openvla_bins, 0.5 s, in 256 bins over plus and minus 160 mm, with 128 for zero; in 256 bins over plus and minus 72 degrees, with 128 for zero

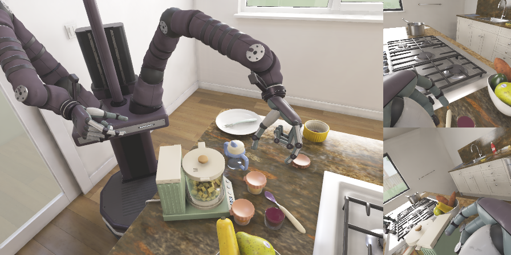R -208 -6 719, 93 21 30, 16 49 -85, 47, tips 15 -2 140, 15 85 141, 7 35 80, -9 32 70, -22 32 63. L 213 66 641, -32 94 13, -76 -34 56, 52, tips 15 5 140, 15 -89 141, 7 -35 79, -9 -32 70, -22 -32 63. Camera 627, -7 -81 -59

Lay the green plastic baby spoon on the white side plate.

128 128 128 128 128 128 105 128 128 128 128 128 128 128 128 128 128 128 128 128 128 128 127 125 128 128 128 128 116 128 128 128 128 128 128 128 128 128 128 128 128 128 128 128
